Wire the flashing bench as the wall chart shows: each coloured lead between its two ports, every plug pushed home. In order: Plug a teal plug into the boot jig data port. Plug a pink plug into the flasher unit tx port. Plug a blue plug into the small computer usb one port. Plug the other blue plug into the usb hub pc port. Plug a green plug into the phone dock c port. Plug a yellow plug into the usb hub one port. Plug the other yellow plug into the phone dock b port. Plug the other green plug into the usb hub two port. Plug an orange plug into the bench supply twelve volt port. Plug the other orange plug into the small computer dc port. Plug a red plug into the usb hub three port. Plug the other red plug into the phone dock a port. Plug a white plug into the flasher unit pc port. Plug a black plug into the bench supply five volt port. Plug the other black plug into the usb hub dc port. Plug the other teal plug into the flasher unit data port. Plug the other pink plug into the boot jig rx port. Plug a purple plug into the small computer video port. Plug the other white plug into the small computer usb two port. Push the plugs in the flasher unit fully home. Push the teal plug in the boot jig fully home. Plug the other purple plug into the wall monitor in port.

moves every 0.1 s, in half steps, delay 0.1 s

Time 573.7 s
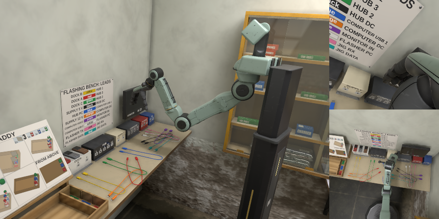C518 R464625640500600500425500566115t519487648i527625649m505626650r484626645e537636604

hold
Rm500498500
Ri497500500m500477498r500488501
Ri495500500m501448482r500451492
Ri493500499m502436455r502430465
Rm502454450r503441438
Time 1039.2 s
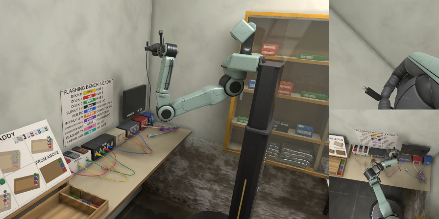C518 R471532636415515551551500586000t522546629i525563631m508553579r486550570e507614581

R457528427
R457528427
R459528427
R461526426
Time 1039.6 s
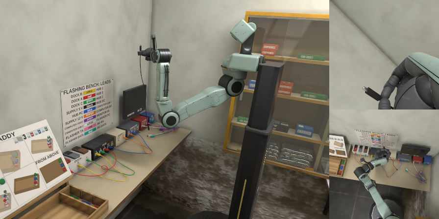C518 R463538620415515551551500586000t522546629i525563631m508552581r486550572e512618569

R459526427
R459528427
R472520450
R490508480
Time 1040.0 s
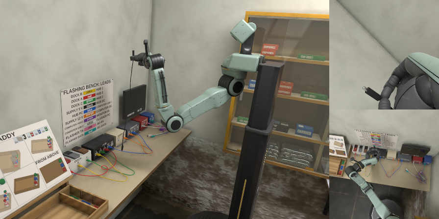C518 R454544603415515551552500586000t522546629i525563631m508552581r486550572e516620559

Ri500497499m500500501r500500501
R501498504
hold
R503528497
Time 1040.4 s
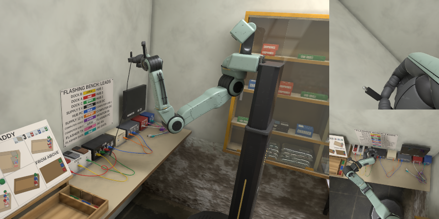C518 R453545600415515551551500586000t522546629i525563631m508552581r486550573e517620558

R511574495
R526598490
R544596485
R555592481t501504498i501497498
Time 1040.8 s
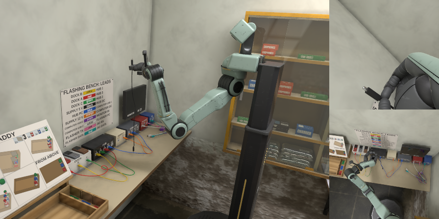C518 R456559599415515550551500586000t522546629i525563631m508552582r486550573e524631560

R559592482i501496498m500501499r500500499
R561592488t501505498m500501498r500501498
R562590498t501505497i501495497m500501497r500501497
R560590511499500496500t501506497m500500497r500501497
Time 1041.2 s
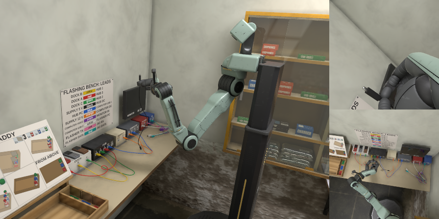C518 R469579596415515550551500586000t522546629i525563631m508553581r486550572e541648562

R558588527496502495500i501494497m500501497r500501497
R554586540496502493500
R546584551495502491500
R538584558493502490500
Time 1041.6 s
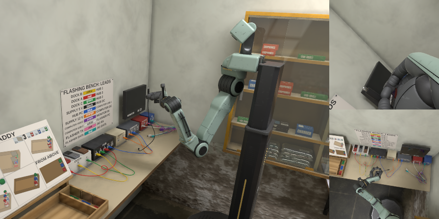C518 R481599601415518550550500586000t522546629i526563631m508554577r486551568e559662572

R527584563493502490500
R513586563492500488500
R498588557489496483500
R484590551487494477500
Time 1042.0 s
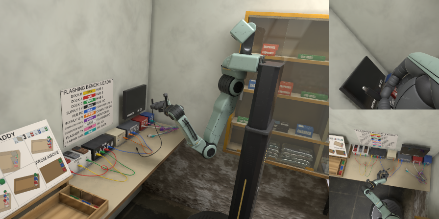C518 R487618615417527548550500586000t522546629i525563631m508554577r486551568e574669584

R470592547485492471500
R460592541483490470500
R454590535483492470500
R450590529484496467500
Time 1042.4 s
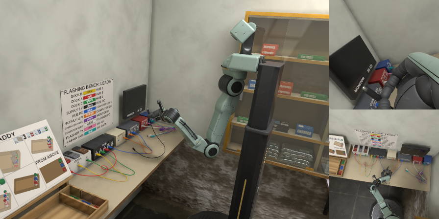C518 R481639625421547540545500589000t522546629i525563631m508554577r486551568e578671590

R447590526484498467500
R445588525485500469500
R442588523485500471500
R442588523486500473500
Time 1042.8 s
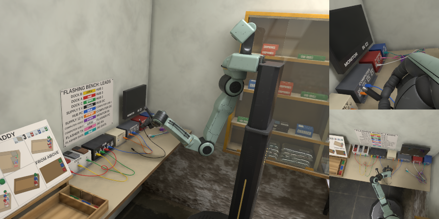C518 R470660630434568532544500590000t522546629i525563631m508554577r486551568e570669592

R442588522486498475500
R443584519486498473500
R446578516485500471500
R454562514486500475500
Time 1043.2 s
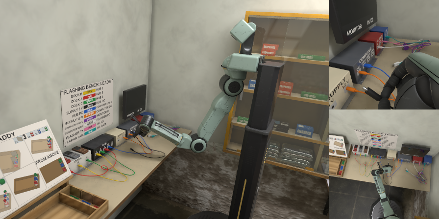C518 R459681635450583524543500590000t522546629i525563631m508554577r486551568e558665594

R475532507492498486500
hold
Ri501495497m500500499
Rt500504498i500497498
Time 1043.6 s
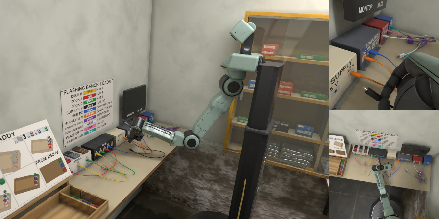C518 R454690636461590519543500590000t522546629i525563631m508554577r486551568e550661595

Rt500503498m500499502r500499502
Rm500499504r500499503
R496500501m500499504r500499503
Rm500499503r500499502
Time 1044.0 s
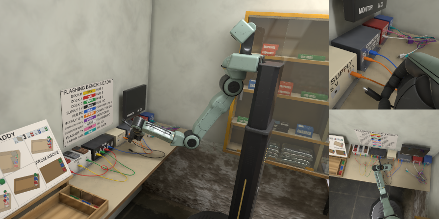C518 R453690636461590519543500590000t522546629i525563631m508553578r486551570e550661595

hold
hold
hold
hold
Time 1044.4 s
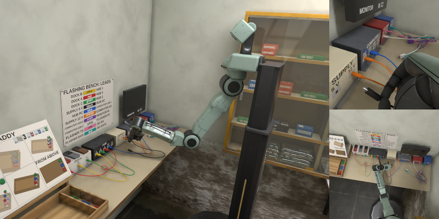C518 R453690636460590519543500590000t522546629i525563631m508552581r486550571e550660595

hold
hold
hold
hold
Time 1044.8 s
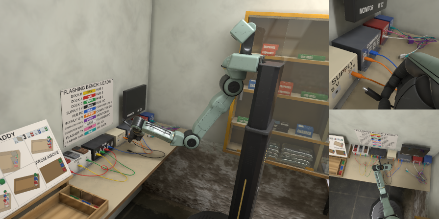C518 R453690636460590519543500590000t522546629i525563631m508552581r486550571e550660595

hold
hold
hold
hold
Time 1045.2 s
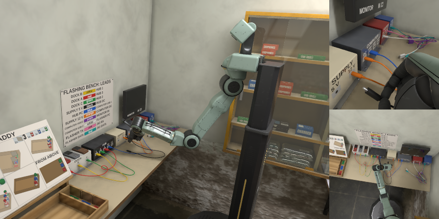C518 R453690636460590519543500590000t522546629i525563631m508552581r486550571e550660595

hold
hold
hold
hold
hold
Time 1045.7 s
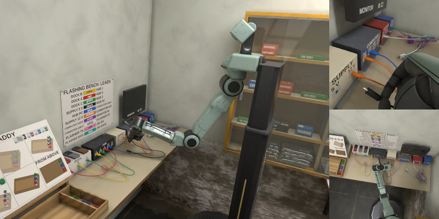C518 R453690636460590519543500590000t522546629i525563631m508552581r486550571e550660595

hold
hold
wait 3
R495528510492506488500
R491556519487512477500m500500501r500500501
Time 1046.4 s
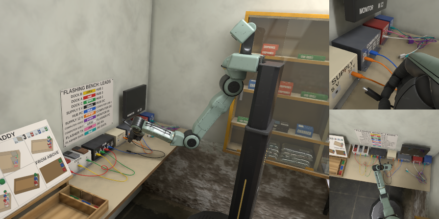C518 R453690636462590519543500590000t522546629i525563631m508552581r486550571e550660595

R491560519486512473500
R494552516487510477500
R498536509490506486500t501504498
R501524504494502493500m500501500
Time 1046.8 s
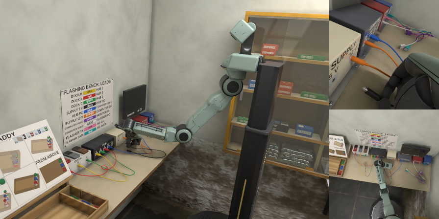C518 R452703640480597512551500586000t522546629i525563631m508552582r486550572e538653598

R501512502m500501499
Rt501503498
R500502500m500500501
hold
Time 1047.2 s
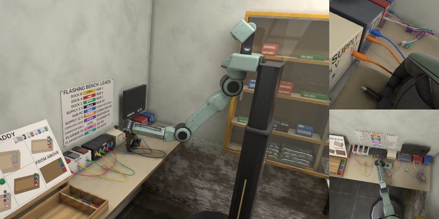C518 R452706640482598510551500586000t522546629i525563631m508553581r486550572e536651599

hold
Rt500502499i500500499m500500502r500500502
Rt500497500i499506500m500500503r500499504
Rt500493500i499510500r500499506
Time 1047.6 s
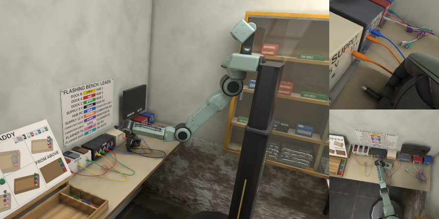C518 R452706640482598510551501586000t522546629i525563630m508553583r486550573e536652599

Rt500492500i499510500m500500503r500499505
Rt500493500m500500503
Rt500495500
Rm500500503r500500501
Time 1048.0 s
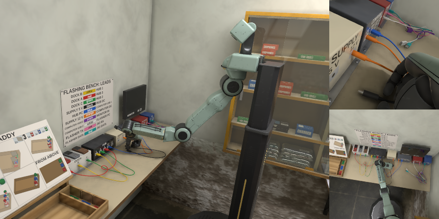C518 R452706640482598510551500586006t522538628i524574630m508553587r486548579e536652599

Rt500498501
hold
Rt500500501
R500500500507496508500
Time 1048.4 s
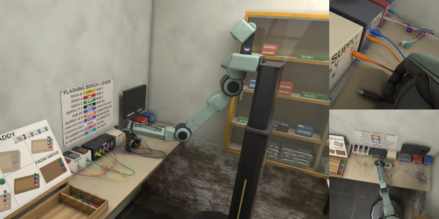C518 R452706640482598510551500586008t522537629i524574630m508553589r486548580e536652599

R500500500514492519500
R502502499516490526500t500501500
R502502501515488529500t500502500
R502502499510490520500
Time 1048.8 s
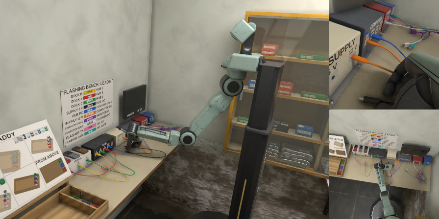C518 R451705640467593517546500589007t522537629i524574630m508553589r486548580e544657598

hold
hold
hold
hold
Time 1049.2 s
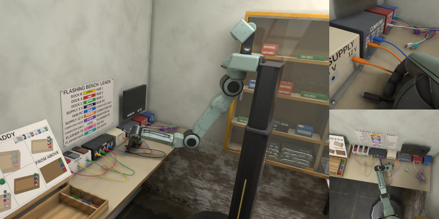C518 R451706640461590519543500590006t522539629i524574630m508553589r486548580e550661597

hold
R502500501
hold
hold
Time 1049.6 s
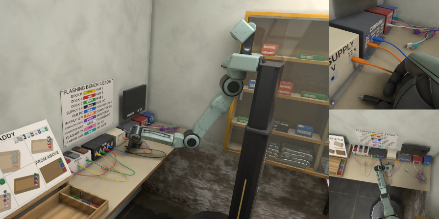C518 R452706641461590519543500590006t522539629i524574630m508553589r486548580e550661597

hold
Rt500499500
hold
hold
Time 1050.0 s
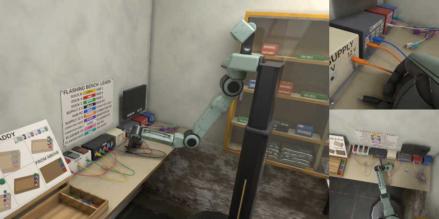C518 R452706641461590519543500590006t522539629i524574630m508553589r486548580e550661597

hold
hold
hold
hold
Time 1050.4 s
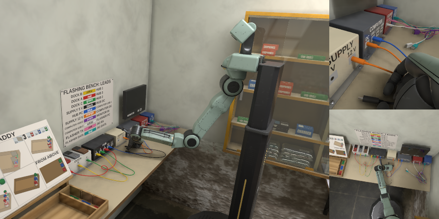C518 R452706641461590519543500590006t522538629i524574630m508553589r486548580e550661597

hold
hold
hold
hold
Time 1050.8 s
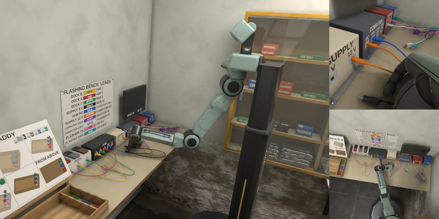C518 R452706641461590519543500590006t522538629i524574630m508553589r486548580e550661597

hold
hold
hold
hold
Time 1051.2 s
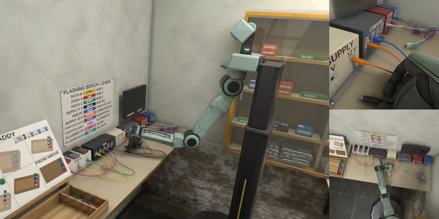C518 R452706641461590519543500590006t522538629i524574630m508553589r486548580e550661597

hold
hold
hold
hold
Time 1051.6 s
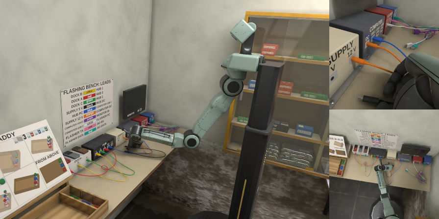C518 R452706641461590519543500590006t522538629i524574630m508553589r486548580e550661597

hold
hold
hold
hold
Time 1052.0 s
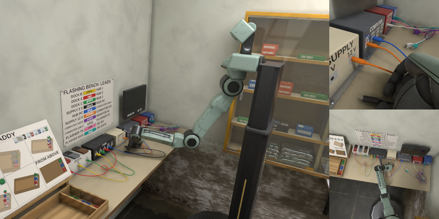C518 R452706641461590519543500590006t522538629i524574630m508553589r486548580e550661597

hold
hold
hold
hold
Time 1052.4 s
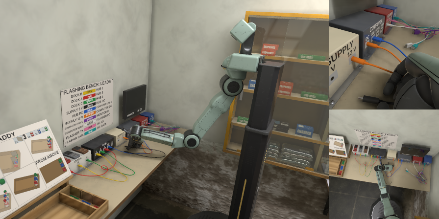C518 R452706641461590519543500590006t522538629i524574630m508553589r486548580e550661597

hold
hold
R501504498
R502506493
